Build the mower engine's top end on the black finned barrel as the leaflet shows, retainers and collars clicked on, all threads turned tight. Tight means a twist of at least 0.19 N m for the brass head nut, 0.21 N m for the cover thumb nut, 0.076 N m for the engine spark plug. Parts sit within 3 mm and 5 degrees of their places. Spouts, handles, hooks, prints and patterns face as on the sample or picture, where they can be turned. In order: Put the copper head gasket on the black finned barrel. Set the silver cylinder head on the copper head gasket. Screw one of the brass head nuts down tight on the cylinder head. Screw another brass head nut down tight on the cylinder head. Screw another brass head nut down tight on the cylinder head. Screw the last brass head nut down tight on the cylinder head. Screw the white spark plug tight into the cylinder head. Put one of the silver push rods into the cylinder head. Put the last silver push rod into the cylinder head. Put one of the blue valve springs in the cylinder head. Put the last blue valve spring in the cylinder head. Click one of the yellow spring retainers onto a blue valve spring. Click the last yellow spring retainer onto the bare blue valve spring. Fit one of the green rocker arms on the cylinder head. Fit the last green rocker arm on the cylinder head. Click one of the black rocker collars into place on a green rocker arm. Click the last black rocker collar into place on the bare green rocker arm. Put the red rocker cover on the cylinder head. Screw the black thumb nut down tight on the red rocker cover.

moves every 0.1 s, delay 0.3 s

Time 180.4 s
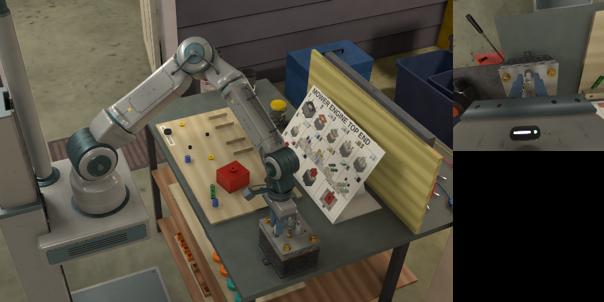C539 R534772505500600500454500589022e482670560

hold
R500500500500498500500
hold
R500500500500500500478
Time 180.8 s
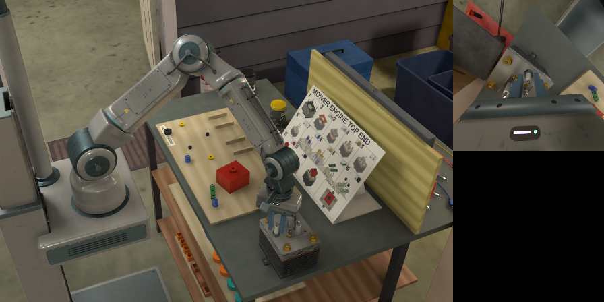C539 R534772505500600500407500536022e480664552

R500500500
R500500500
hold
hold
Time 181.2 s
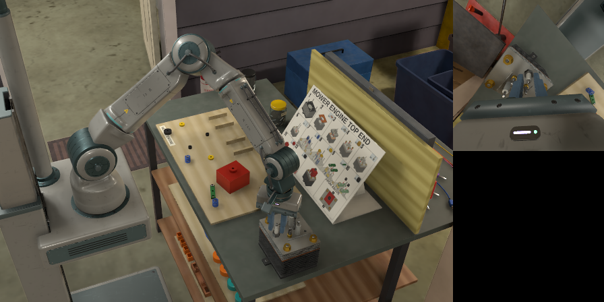C539 R534772505500600500406500535011e480664552

R500500500500516500500e503506508
R500500500500539500500
R500500500500541500500
R500500500500524500500
hold
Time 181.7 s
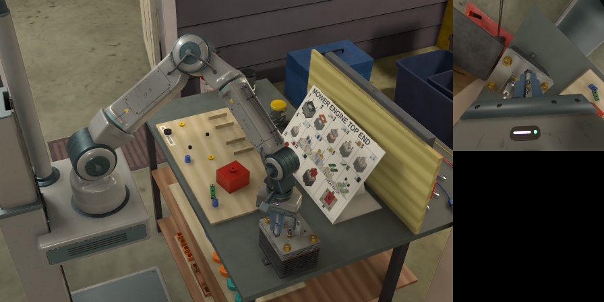C539 R534772505500600500412500548010e480664553

hold
hold
hold
hold
